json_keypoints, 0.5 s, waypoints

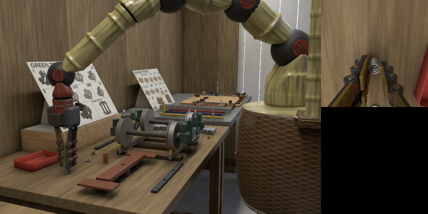R 696 340 40, 0 0 -100, 100 4 0, 18. Base. Camera 62 1103 364, 37 -92 -16, -93 -37 -1
{"arm": {"points": [695.3, 340.1, 159.5, 676.9, 338.9, 39.5, 714.7, 340.4, 39.6]}, "base": [0.0, 0.0, 0.000]}

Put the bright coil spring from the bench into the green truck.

{"arm": {"points": [696.0, 339.8, 175.1, 680.9, 339.5, 55.2, 711.1, 340.7, 55.1]}, "base": [0.0, -0.1, 0.000]}
